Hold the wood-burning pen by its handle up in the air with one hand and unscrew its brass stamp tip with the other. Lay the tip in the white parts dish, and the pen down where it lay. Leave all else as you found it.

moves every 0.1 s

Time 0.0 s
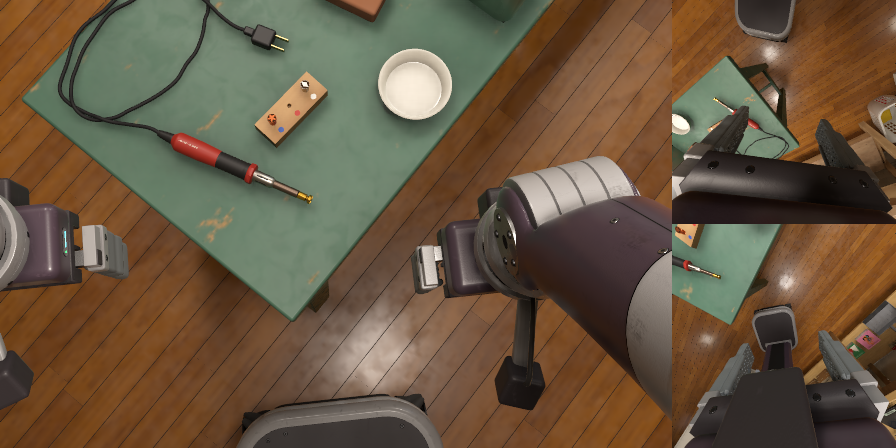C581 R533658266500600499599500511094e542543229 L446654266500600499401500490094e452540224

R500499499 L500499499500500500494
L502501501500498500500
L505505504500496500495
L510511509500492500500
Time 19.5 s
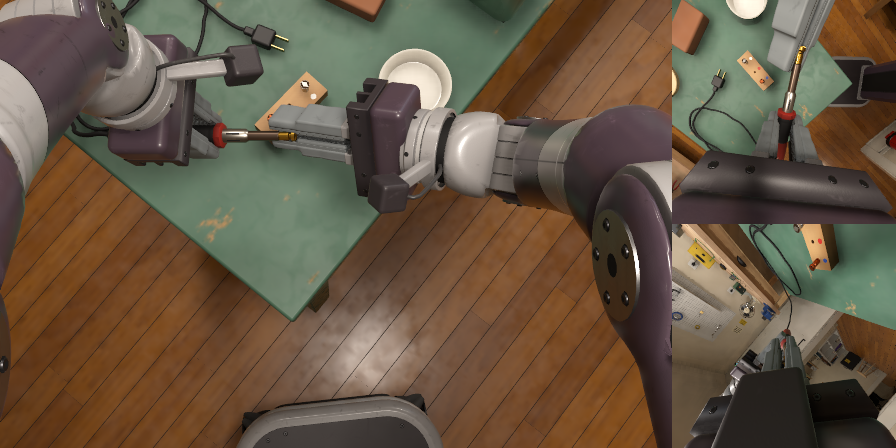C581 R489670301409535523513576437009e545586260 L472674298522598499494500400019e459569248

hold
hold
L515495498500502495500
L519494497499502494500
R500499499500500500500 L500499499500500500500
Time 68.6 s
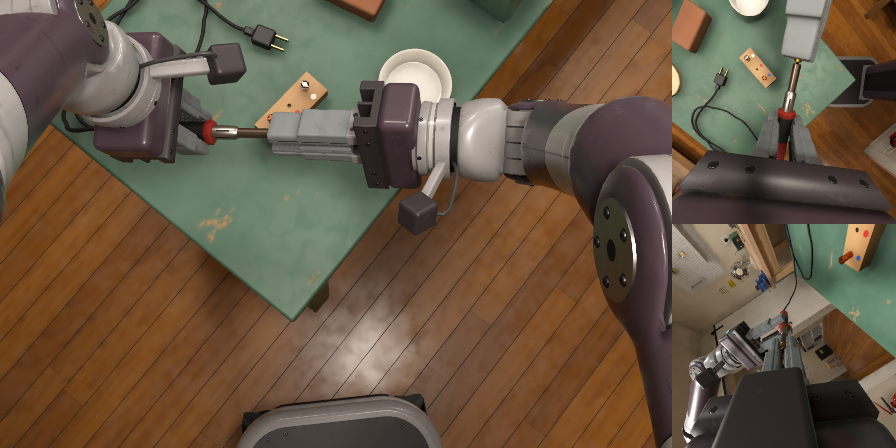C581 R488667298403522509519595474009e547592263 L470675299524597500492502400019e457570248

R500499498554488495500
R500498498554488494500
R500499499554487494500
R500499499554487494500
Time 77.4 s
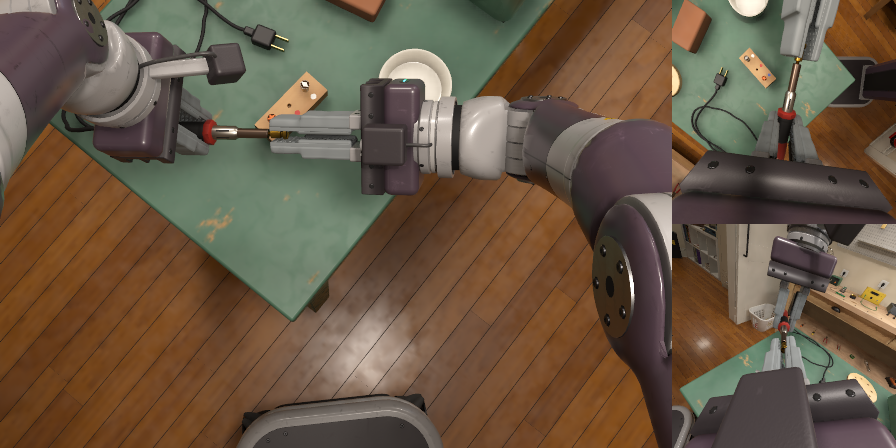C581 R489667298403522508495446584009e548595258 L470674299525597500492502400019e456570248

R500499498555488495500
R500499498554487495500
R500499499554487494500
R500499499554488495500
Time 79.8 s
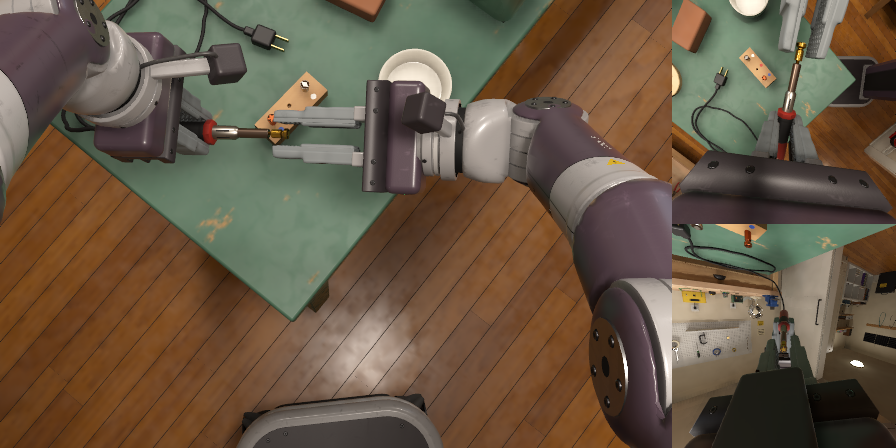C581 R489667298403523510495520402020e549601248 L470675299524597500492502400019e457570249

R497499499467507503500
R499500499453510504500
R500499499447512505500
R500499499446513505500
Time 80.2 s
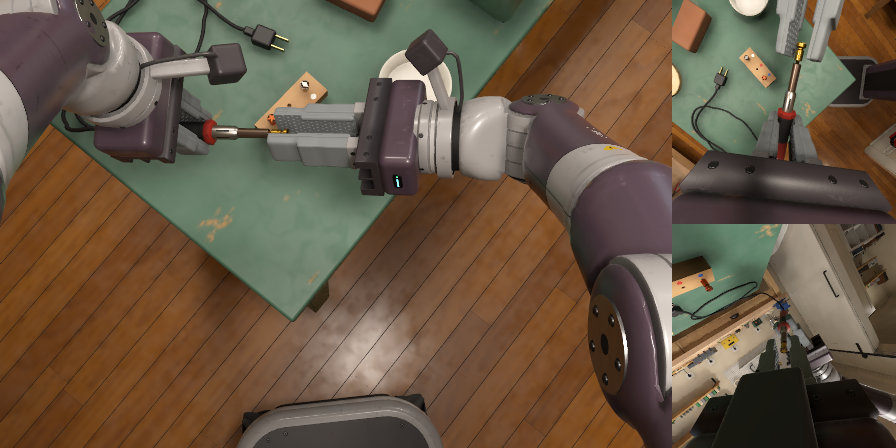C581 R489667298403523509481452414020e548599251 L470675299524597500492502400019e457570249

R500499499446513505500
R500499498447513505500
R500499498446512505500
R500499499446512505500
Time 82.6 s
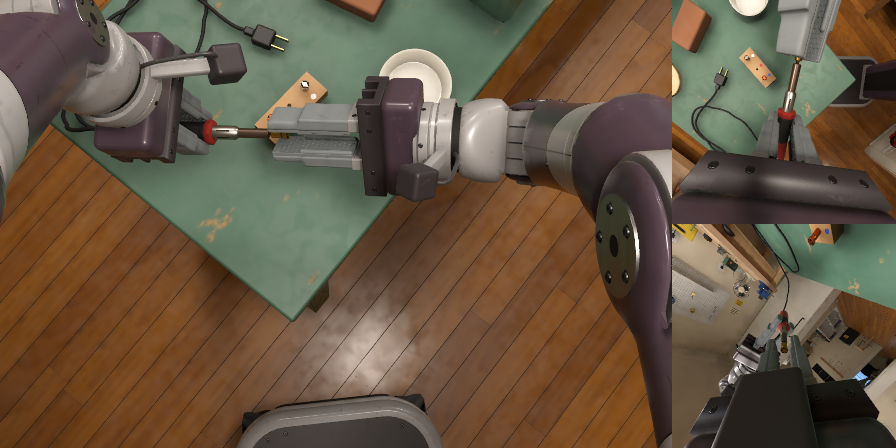C581 R489667298403523510509568427020e547592263 L470675299524597500492502400019e457570249

R500499499469507504500
R500499499488503501500
hold
R500499499501500500480
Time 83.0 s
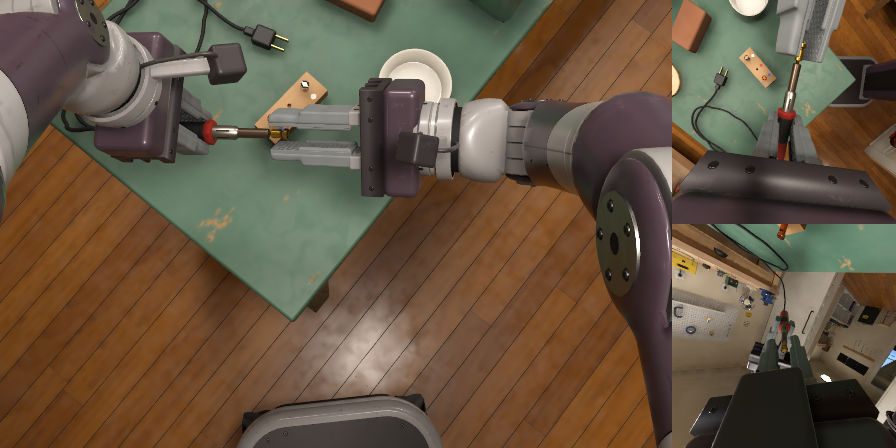C581 R489667298403523510504552415020e547591263 L470675299524597500492502400019e457570249

hold
hold
hold
R500498498504499500500
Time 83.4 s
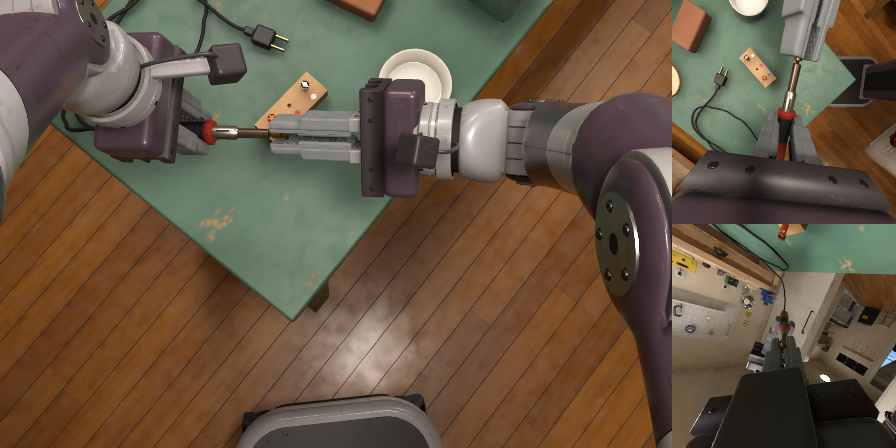C581 R489667298403523510504553416009e547592263 L470675299524597500492502400019e457570249

R500498498522495498500
R500499499543490496500
R500499499552488495500
R500499499554488494500
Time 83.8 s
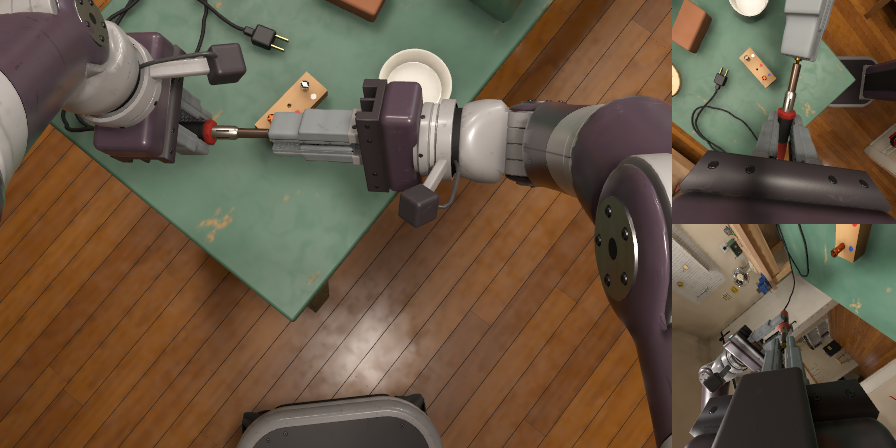C581 R489667298403522510517592464009e547592263 L470674299524597500492502400019e457570249

R500499498554488494500
R500499498554487494500
R500499499554487494500
R500499499554487494500
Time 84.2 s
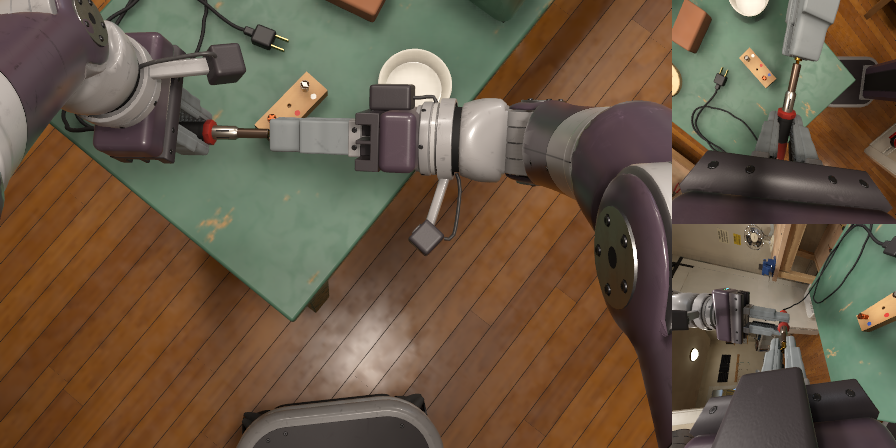C581 R489667298403522509524586545009e547593262 L470674299524597500492502400019e456570249

R500498499554488495500
R500498498554488495500
R500499498555488495500
R500499498555488494500
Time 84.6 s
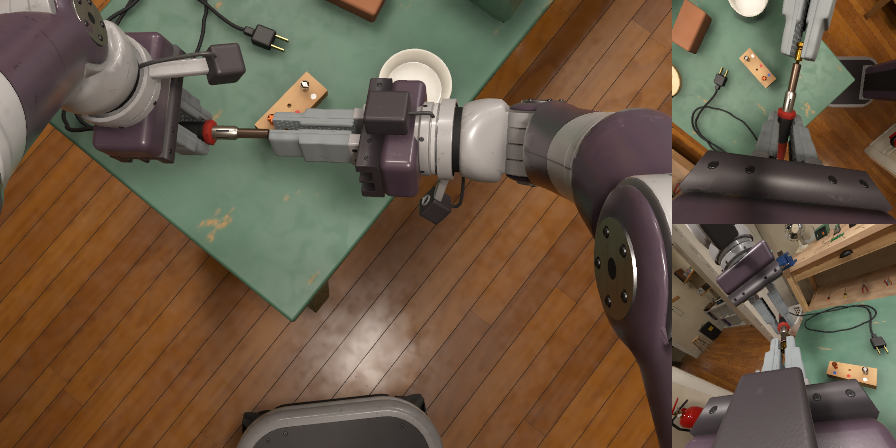C581 R489667298403522509514524596009e547594260 L470674299524597500492502400019e456570249

R500499499554488494500
R500499499554487494500
R500499499554487495500
R500499498554488495500
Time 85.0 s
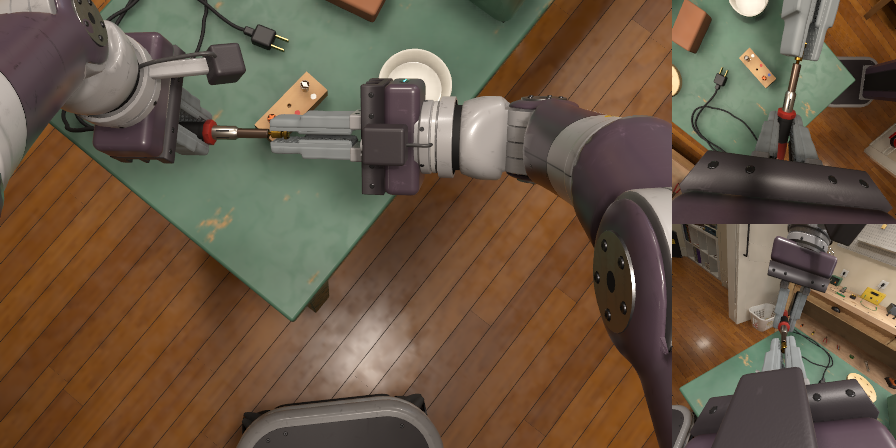C581 R489667298403522508495446584009e548594259 L470674299524597500492502400019e456570249

R500498498554488495500e500505492 Le500502502
R500498498554488494500
R500499498554487495500
R500499498554487495500
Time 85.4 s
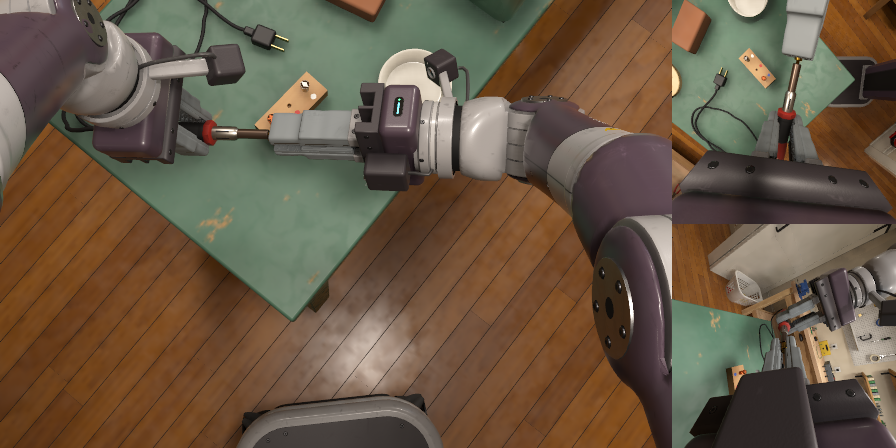C581 R489667298403523508479404517009e548596256 L470674299524597500492502400019e456570249

R500499499554488495500
R500499499555488495500
R500499499555488495500
R500499498554488494500
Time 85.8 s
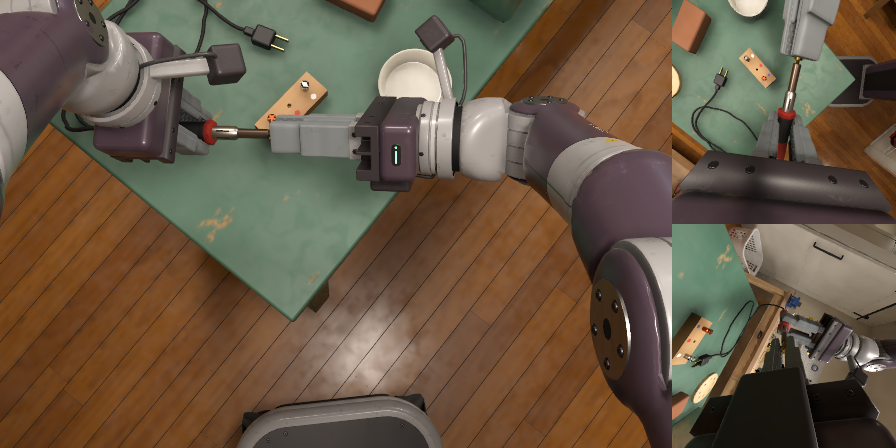C581 R489667298403523509477425438009e548598253 L470674299524597500492502400019e457570249

R500499498554488494500
R500499498554487495500
R500499499554487495500
R500499499551488495500
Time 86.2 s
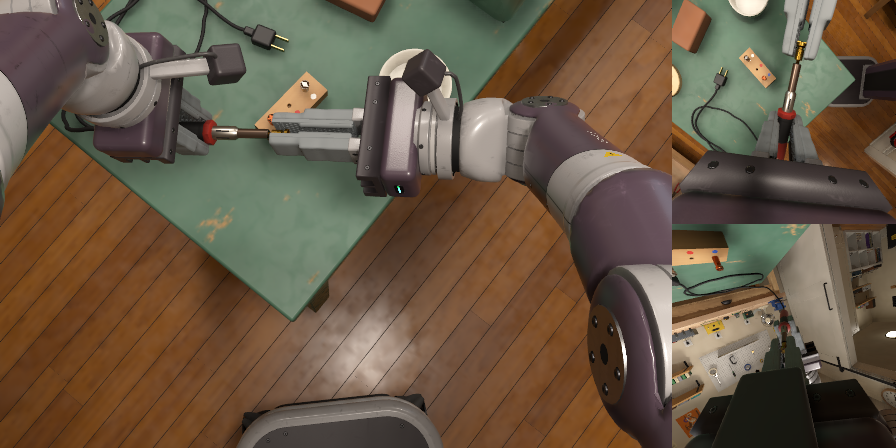C581 R489667298403523509489495401009e548600250 L470674299524597500492502400019e457570249

R502498498539491496500
R503498498525494498500
R503498498513497499500
hold
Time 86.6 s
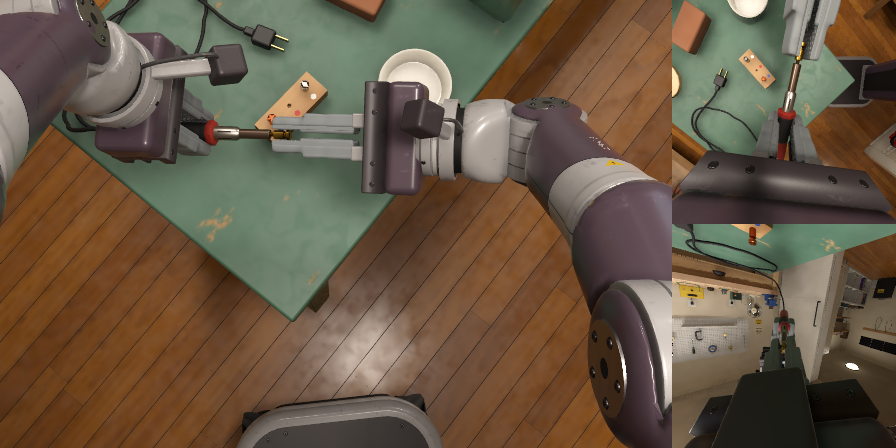C581 R489667298403523510497528404009e548601248 L470674299525597500492502400019e457570249

R502498499
hold
R502498499499500500511
hold
hold
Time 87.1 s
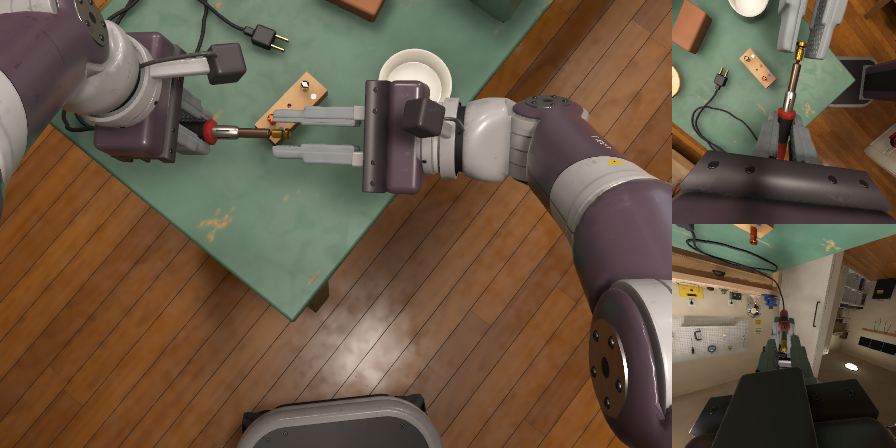C581 R490667298403523509497528404020e549601248 L470674299524597500492502400019e457570249

hold
R500499499499500500500
R498500499492502501500
R497500499482504502500
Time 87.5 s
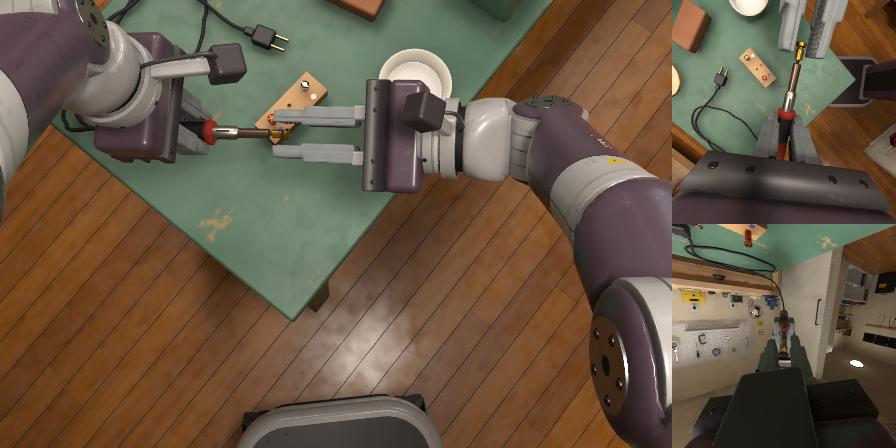C581 R489667298403523509495519402020e549601248 L470674299524597500492502400019e457570249

R498499499467508503500
R499499498454511504500
R500499499448512505500
R500499499446512506500
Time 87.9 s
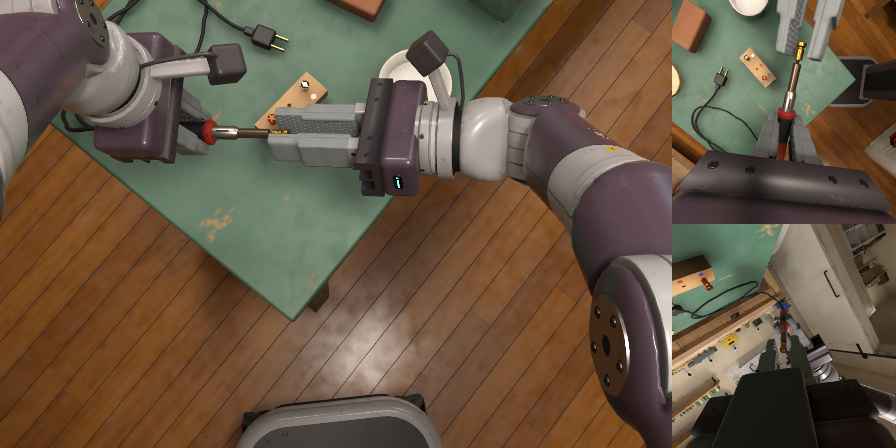C581 R489667298403523509481453414020e548599251 L470674299524597500492502400019e457570249

R500499499446512505500
R500499499446512505500
R500499498446513505500
R500499498446513505500
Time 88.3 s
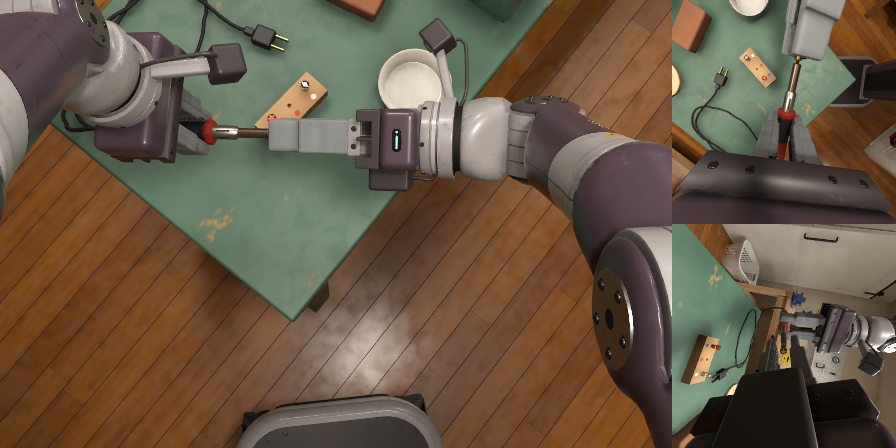C581 R489667298403523509476405480020e548597254 L470675299524597500492502400019e457570249

R500499499446512505500
R500499499446512505500
R500499499446512505500
R500499499446512505500
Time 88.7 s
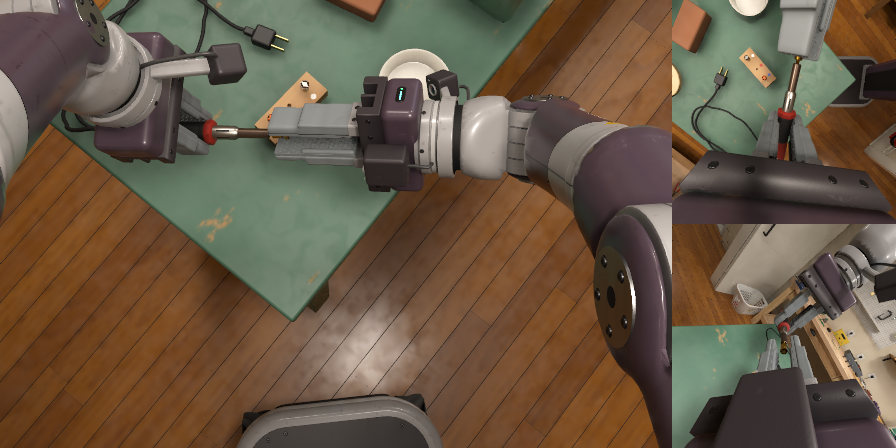C581 R489667298403523508487421559020e548595257 L470675299524597500492502400019e457570249

R500499498447513505500
R500499499447513505500
R500499499446512506500
R500499499446512506500
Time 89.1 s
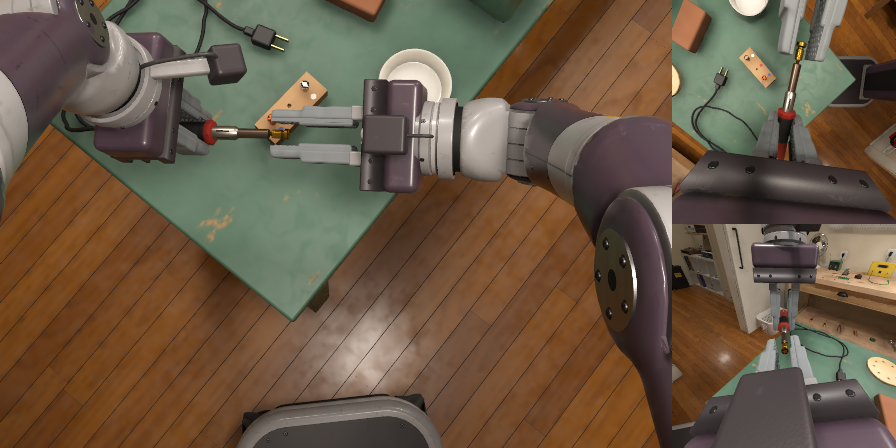C581 R489667298403522509506488599020e548594259 L470674299524597500492502400019e457570249

R500499499446512505500
R500499499446512505500
R500499499446512505500
R500499498446512506500
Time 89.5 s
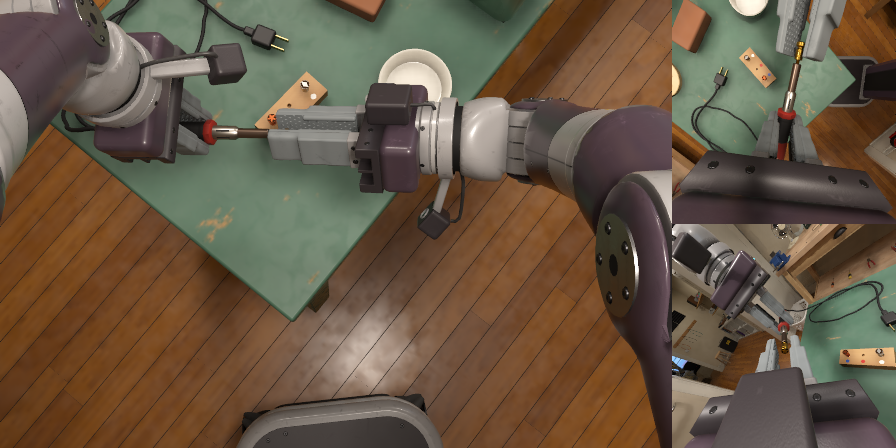C581 R489667298403522509522564574020e547593261 L470674299524597500492502400019e457570249

R500499499446512506500
R500499499446512505500
R500499498446512505500
R500498499447513505500
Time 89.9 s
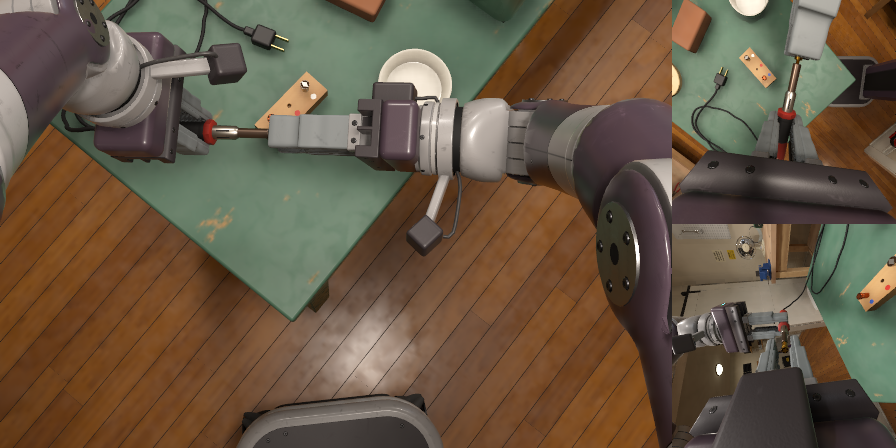C581 R489667298403522509523597500020e547592262 L470675299524597500492502400019e457570249

R500499499446513505500
R500499499446512506500
R500500499446512506500
R500499499450512505500
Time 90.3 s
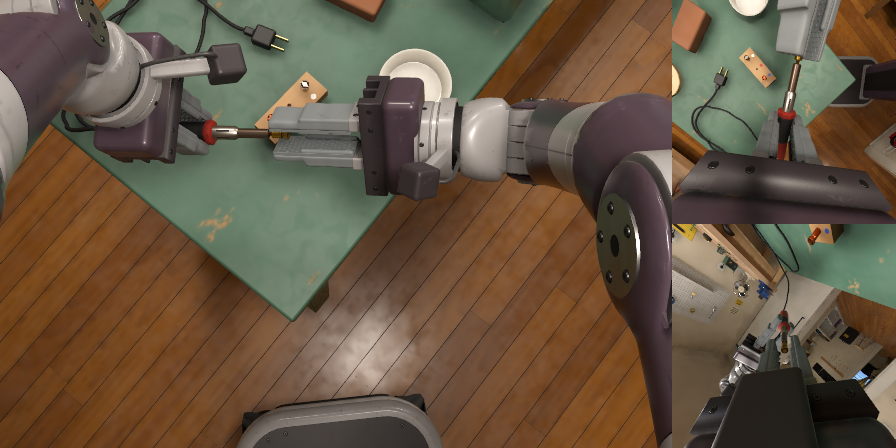C581 R489667298403523509509567426020e547592263 L470675299524597500492502400019e457570249

R500499498469507503500
R500499498489503501500
hold
R500499499501500500480
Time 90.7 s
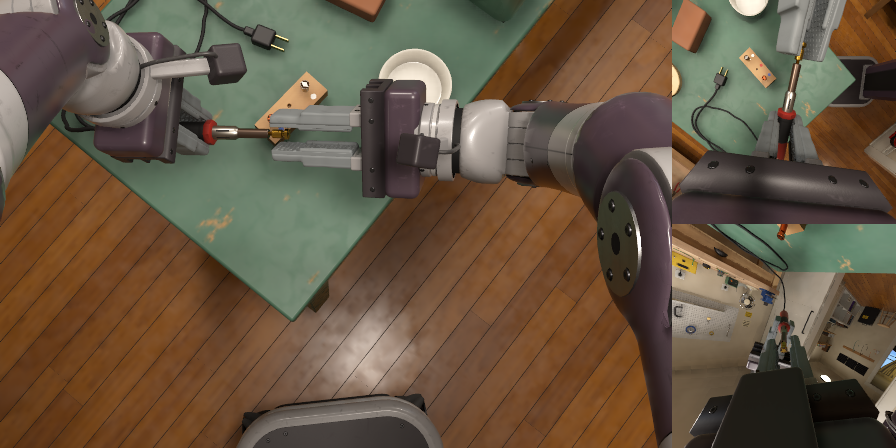C581 R489667298403523510504552415020e547591263 L470674299524597500492502400019e457570249

hold
hold
hold
R500498499504499500500
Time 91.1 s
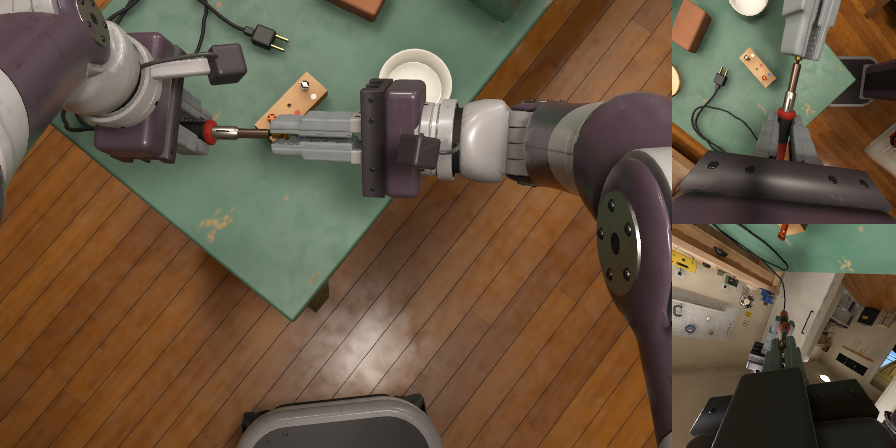C581 R489667298403523510504553416009e547591263 L470675299524597500492502400019e457570249

R500498499522495498500
R500499499543490496500
R500499499552488495500
R500499499553488495500
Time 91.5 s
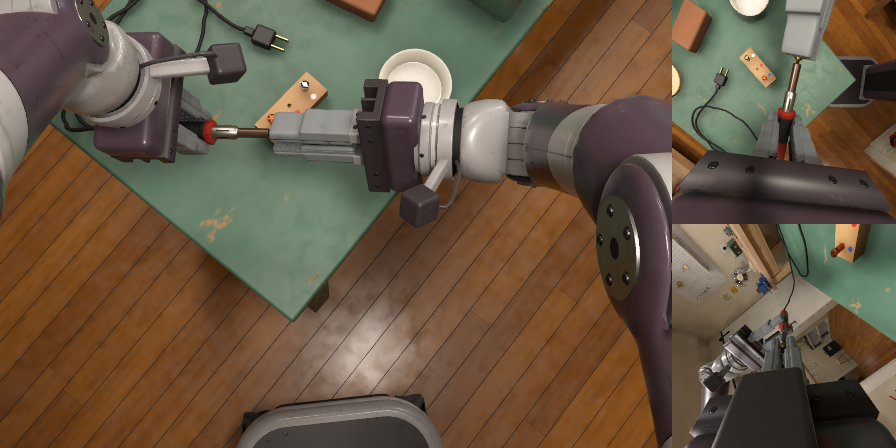C581 R489667298403522510517592464009e547592263 L470674299524597500493502400019e457570249

R500499499554488494500
R500499498555488494500
R500499498554487494500
R500499499554487494500
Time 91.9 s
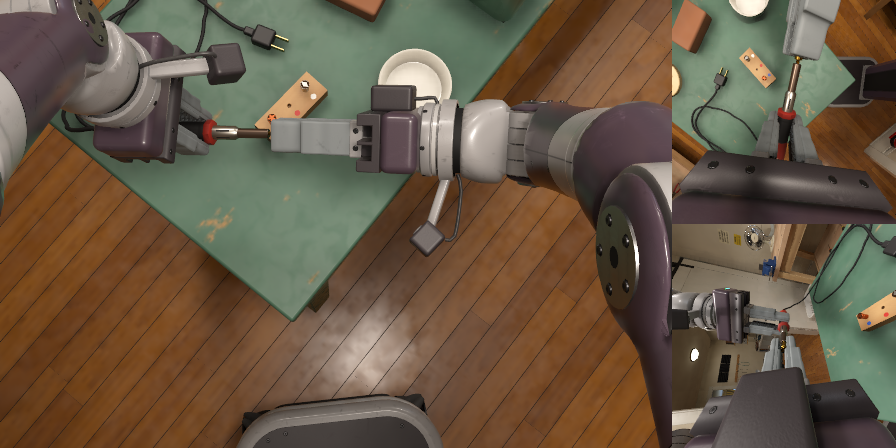C581 R489667298403522509524586545009e547593262 L470674299525597500492502400019e456570249

R500498499554488494500
R500498499554488495500
R500499499554488495500
R500499499555488494500
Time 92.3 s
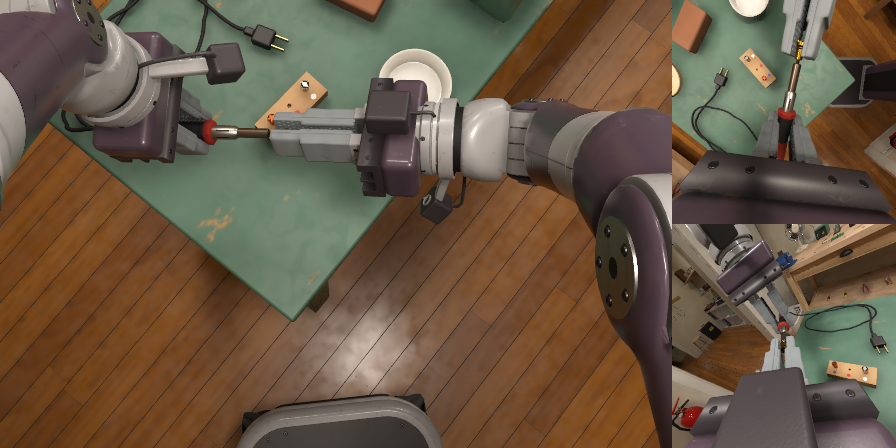C581 R489667298403522509514524596009e548594260 L470674299525597500492502400019e456570249

R500498499554488494500
R500498498554487495500
R499498498554487495500
R500499498554488495500
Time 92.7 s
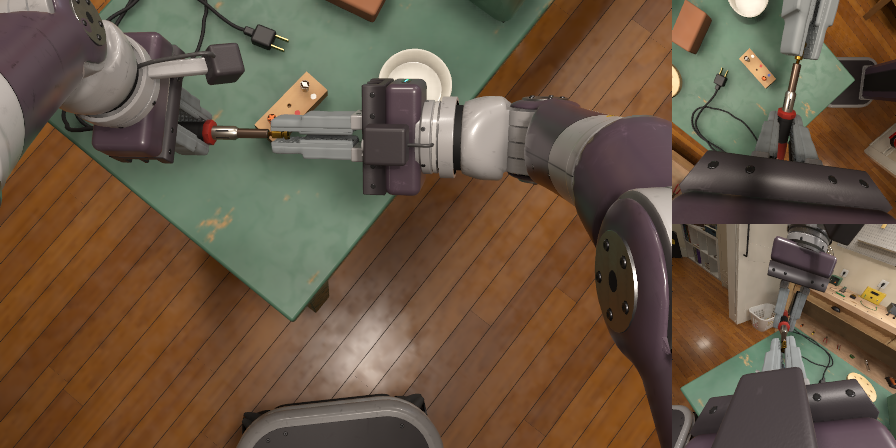C581 R489667298403522508495446584009e548594259 L470674299525597500492502400019e456570249

R500499498555488495500
R500499499554488495500
R500499498554488494500e500506492 Le501501501
R500499498554488494500
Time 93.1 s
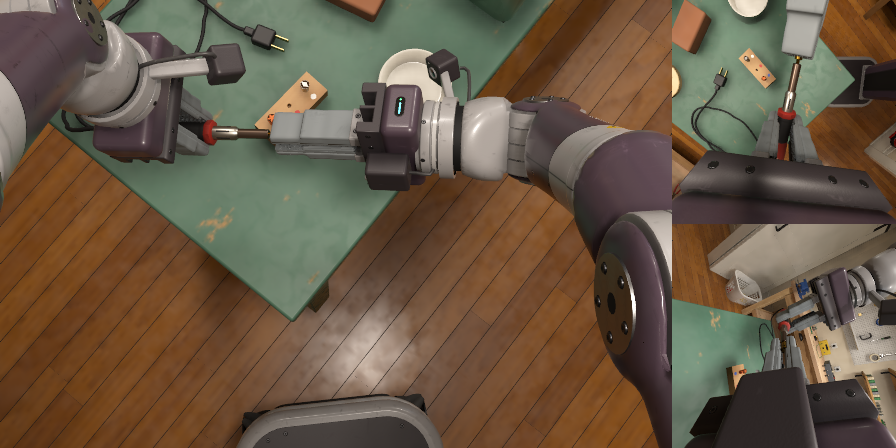C581 R489667298403523509479404517009e548596256 L470674299525597499492502400019e456570249

R499499498554487495500
R499499499554487495500
R500499499554488495500
R500499499554488495500
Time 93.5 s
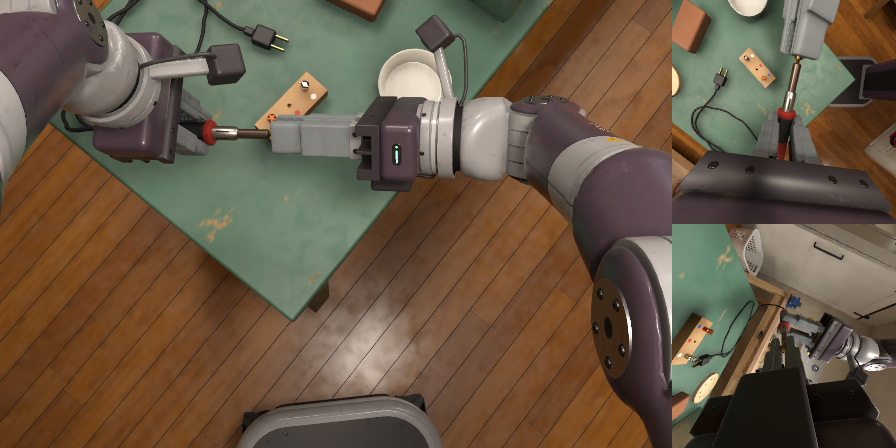C581 R489667298403523509476425438009e548597253 L470674299524597500492502400019e456570249

R500499498554488495500
R500499498554488495500
R500499499554487494500
R500499499552488494500
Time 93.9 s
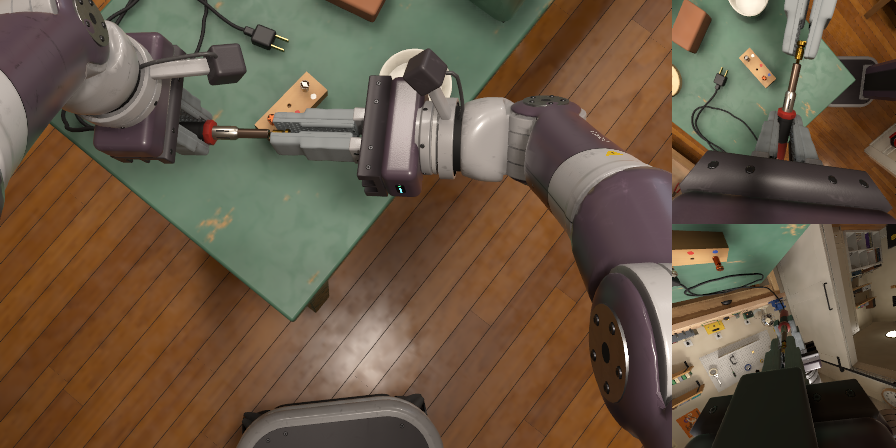C581 R489667298403523509489495401009e548600250 L470674299524597500492502400019e457570249

R501498498540491496500
R503498498525494498500
R503498499512497499500
hold
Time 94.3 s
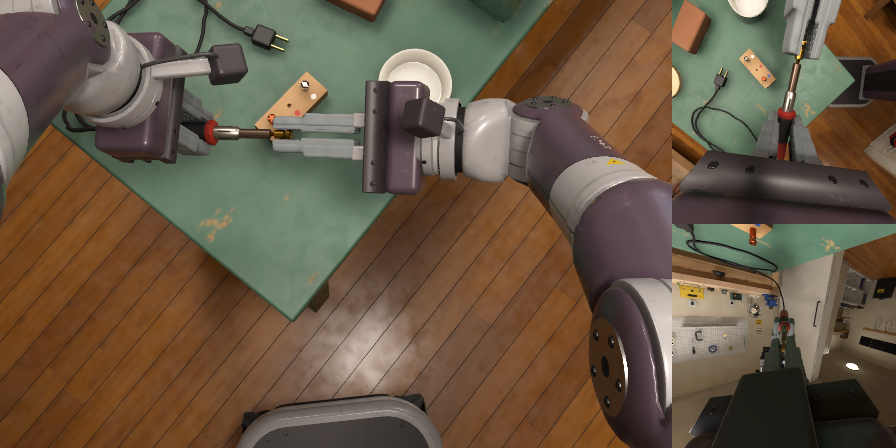C581 R489667298403523510497528404009e549601248 L470674299524597500492502400019e457570249

hold
hold
R502498498500500500511
hold
R501499499
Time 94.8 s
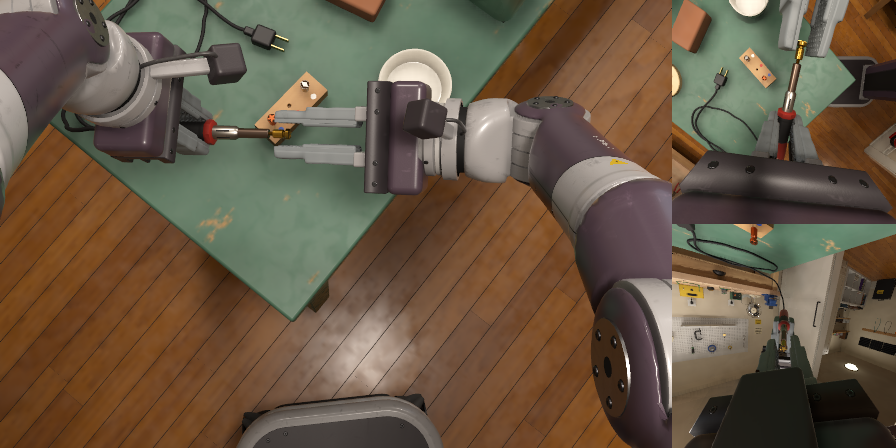C581 R490667298403523509497528404020e549601248 L470674299524597500492502400019e457570249

hold
R499499499495501501500
R498499499488503501500
R498500499475506502500
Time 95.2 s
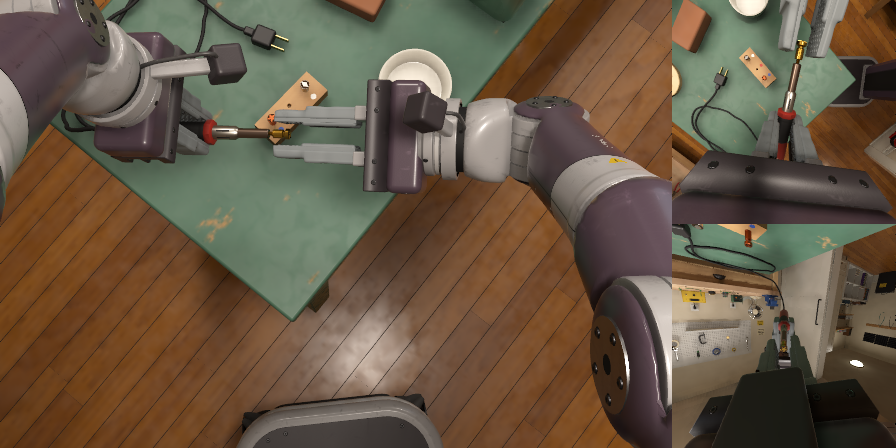C581 R489667298403523509495520402020e549601249 L470675299524597500492502400019e457570249

R498499499459509504500
R499499499450511505500
R500499499447512505500
R500499498446513505500
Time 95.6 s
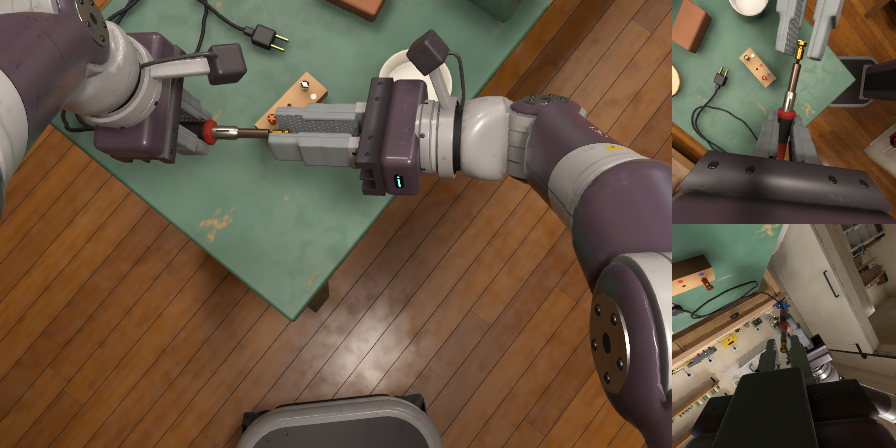C581 R489667298403523509481453414020e548599252 L470675299524597500492502400019e457570249

R500499498446513505500
R500499499446512505500
R500499499446512505500
R500499499446513505500
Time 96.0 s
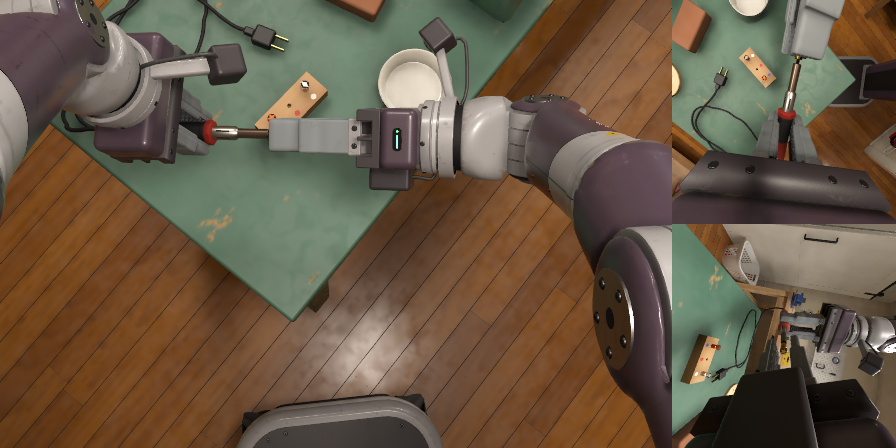C581 R489667298403523508476405480020e548596255 L470674299524597500492502400019e457570249

R500499499446513505500
R500499499446512506500
R500499499446512506500
R500499498446512505500
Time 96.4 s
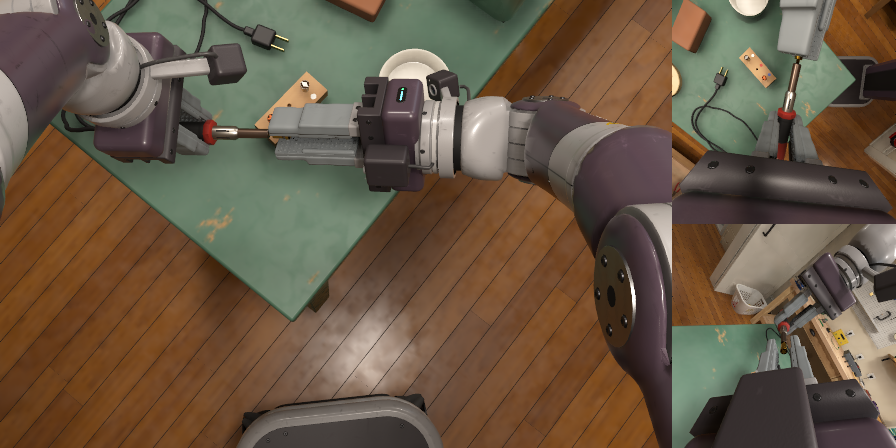C581 R489667298403522509487420559020e548595257 L470675299524597500492502400019e457570249

R500499499446512505500
R500499499446512505500
R500499499446512505500
R500499499446512505500
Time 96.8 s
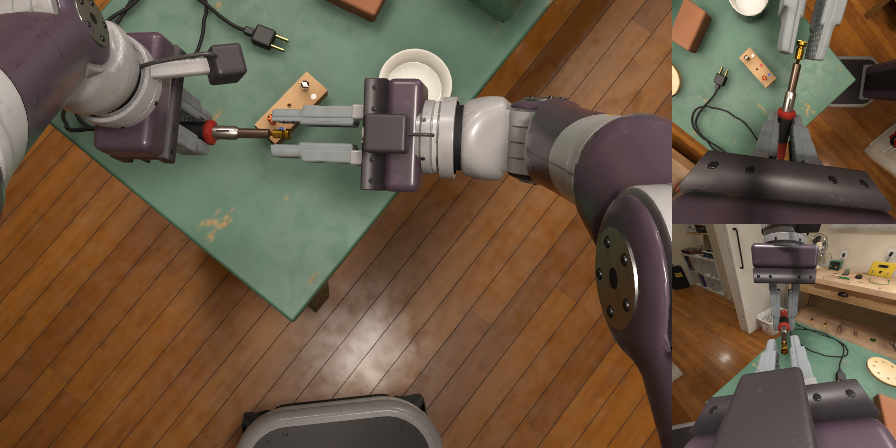C581 R489667298403522509506488599020e548594259 L470674299524597500492502400019e457570249

R500499498446513505500
R500498499446513505500
R500499499447512506500
R500499499447512506500
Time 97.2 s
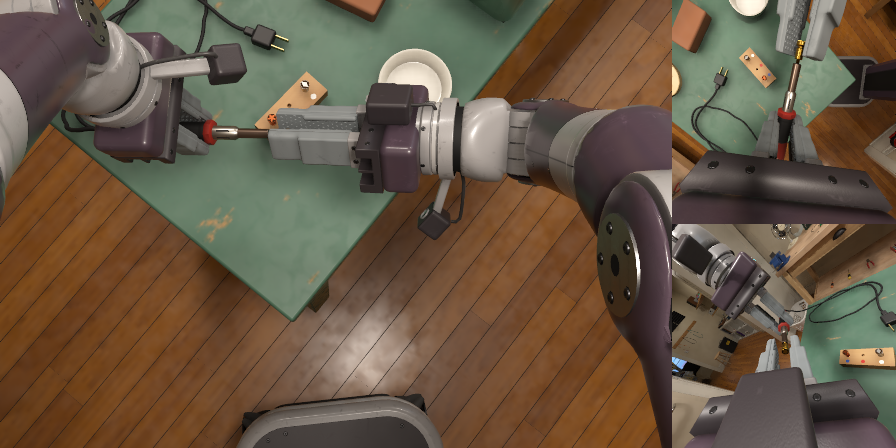C581 R489667298403522509522564574020e548593261 L470674299524597500492502400019e457570249

R500499499446512505500
R500499498446512505500
R500499498446512506500
R500499499446512506500
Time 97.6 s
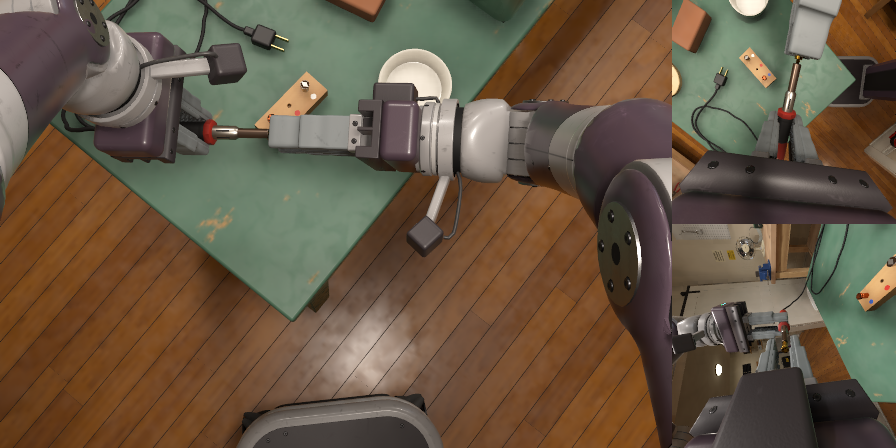C581 R489667298403522509523597500020e547592262 L470675299524597500492502400019e457570249

R500499499446512505500
R500499499446513505500
R500499499446513506500
R500499499458510505500
